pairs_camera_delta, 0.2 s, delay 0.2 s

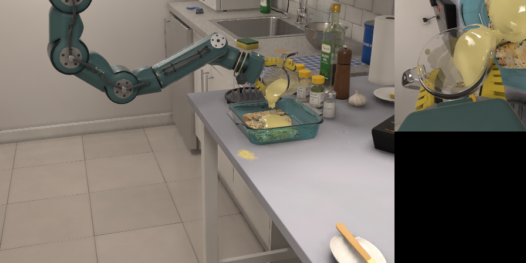R 263 -143 1526, 92 39 2, -37 84 40, 77. Base. Camera 592, -2 -92 -39

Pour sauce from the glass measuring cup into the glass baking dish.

position x=-4 y=-7 z=+9 rotation rx=+2.1 ry=+0.7 rz=-1.7 grip=-10
